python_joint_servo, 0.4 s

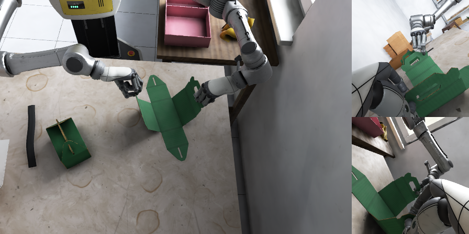R joints 73 38 -65 114 53 -37 2, 620 132 118, 47 35 -81, -9 93 35, 0, tips 19 45 122, 19 57 123, 7 48 68, -11 46 61. L joints 70 68 -52 64 141 -82 -72, 688 363 115, 3 -35 -94, -11 93 -35, 0, tips 19 -44 121, 20 -57 123, 7 -48 68, -11 -46 61. Torso joints 448. Base. Camera 1163 76 944, -45 19 -87, 23 97 9
right.servo_j([1.280, 0.660, -1.142, 1.985, 0.926, -0.640, 0.032])
right.gripper.move(0.000)
right.move_thumb(0.019, 0.045, 0.122)
right.move_index(0.019, 0.057, 0.123)
right.move_middle(0.007, 0.048, 0.068)
right.move_ring(-0.011, 0.046, 0.061)
left.servo_j([1.215, 1.192, -0.909, 1.124, 2.455, -1.439, -1.250])
left.gripper.move(0.000)
left.move_thumb(0.019, -0.044, 0.121)
left.move_index(0.020, -0.057, 0.123)
left.move_middle(0.007, -0.048, 0.068)
left.move_ring(-0.011, -0.046, 0.061)
torso.move(0.448)
base.move(0.000, 0.000, 0.000)

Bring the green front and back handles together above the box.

right.servo_j([1.393, 0.533, -1.172, 1.896, 0.938, -0.736, 0.065])
right.move_thumb(0.023, 0.059, 0.116)
right.move_index(0.021, 0.045, 0.117)
right.move_ring(-0.011, 0.046, 0.060)
left.servo_j([1.302, 1.174, -0.994, 1.257, 2.400, -1.334, -1.126])
left.move_thumb(0.020, -0.057, 0.116)
left.move_index(0.022, -0.045, 0.116)
left.move_ring(-0.011, -0.047, 0.060)
torso.move(0.447)
